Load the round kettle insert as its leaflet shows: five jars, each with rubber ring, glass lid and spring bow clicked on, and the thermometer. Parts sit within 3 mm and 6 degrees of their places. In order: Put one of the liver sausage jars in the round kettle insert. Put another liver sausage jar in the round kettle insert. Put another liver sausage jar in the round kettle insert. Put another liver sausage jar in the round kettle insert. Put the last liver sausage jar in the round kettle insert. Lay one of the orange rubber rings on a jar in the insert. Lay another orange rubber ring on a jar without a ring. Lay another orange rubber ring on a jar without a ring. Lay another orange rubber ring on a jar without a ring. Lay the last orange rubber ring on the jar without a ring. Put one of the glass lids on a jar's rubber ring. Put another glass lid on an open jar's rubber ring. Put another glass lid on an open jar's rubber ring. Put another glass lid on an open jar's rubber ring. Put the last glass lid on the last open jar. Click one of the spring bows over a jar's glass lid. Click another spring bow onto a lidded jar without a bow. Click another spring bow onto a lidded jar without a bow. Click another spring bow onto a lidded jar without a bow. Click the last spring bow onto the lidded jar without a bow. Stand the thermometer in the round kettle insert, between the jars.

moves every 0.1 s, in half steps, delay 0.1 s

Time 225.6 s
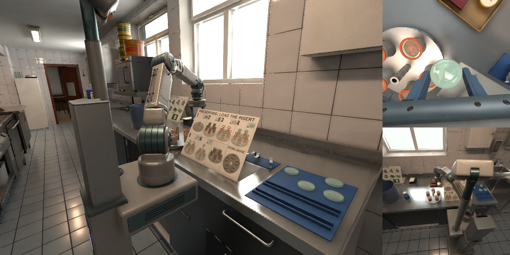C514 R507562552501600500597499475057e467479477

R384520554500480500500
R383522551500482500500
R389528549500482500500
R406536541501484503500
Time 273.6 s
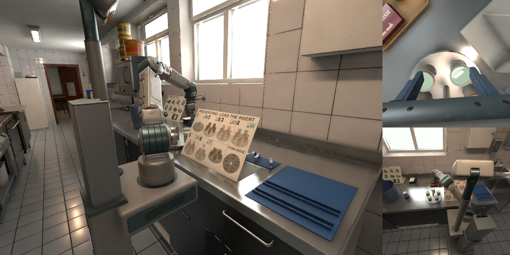C514 R505566550506600497497497400082e452483482

R622496496497516505500e578540537
R620504472498516503500
R613510452498516503500
R607514434498514503500
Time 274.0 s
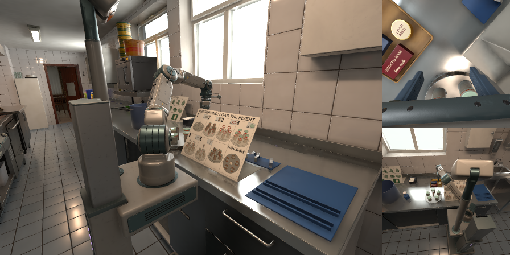C514 R529564550502600493485494401082e468492490

R598518420498514503500
R590520415498514503500
R584520410498512503500e546498487
R581522406498512503500e544502488
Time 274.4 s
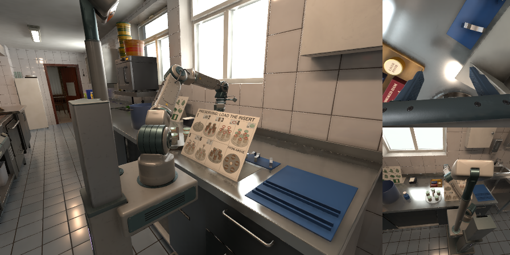C514 R550568535498600492475492404082e481492488

R576524403498514503500
R574526399497514505500
R570526397497514505500
R566528397497516505500
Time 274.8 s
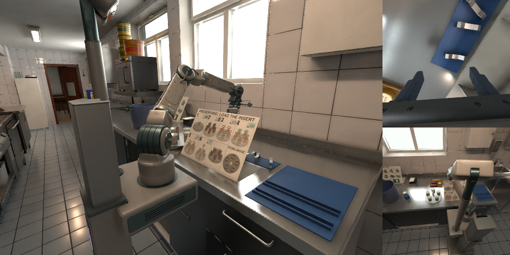C514 R566572515494599491466489406082e491492485

R561530397497518505500
R559534396497518505500e556516483
R558536395497520505500e560522484
R550540404499522506500e560526484
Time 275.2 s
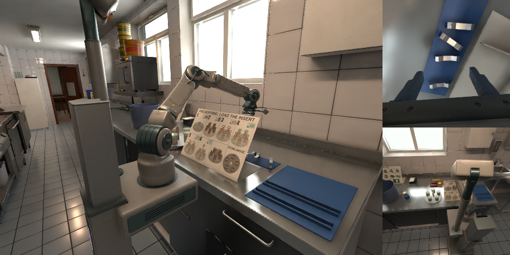C514 R579579493489599490456486411082e503494481

R537550427499518506500e554530487
R525552452498512503500
R512542479499506502500
R504526493
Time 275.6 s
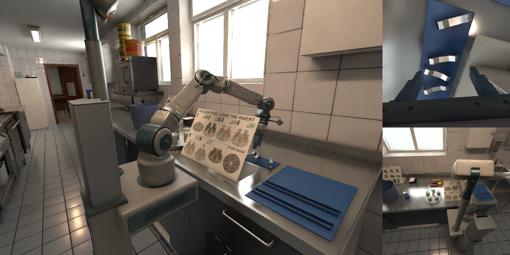C514 R587589477483598491445483418082e514500478

R501512498
hold
hold
R500508500
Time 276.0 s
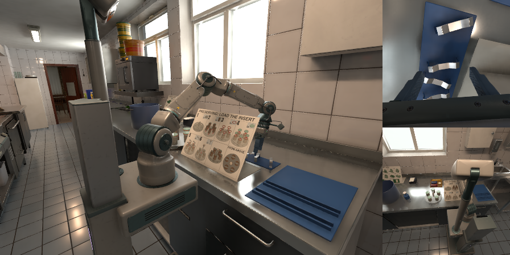C514 R588592476483598491445483418082e515502478

R501518498
R501532498
R500540500
R500534500
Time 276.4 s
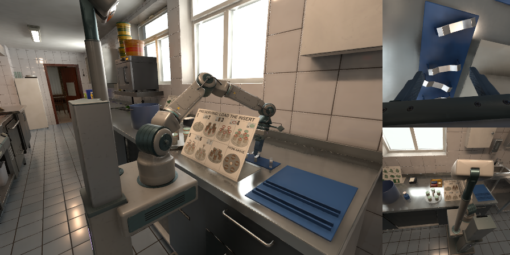C514 R588596476483598491445483418082e516503479

R500522500500500500460
R501510498500500500460
R500504500500500500460
R498506499499500502490
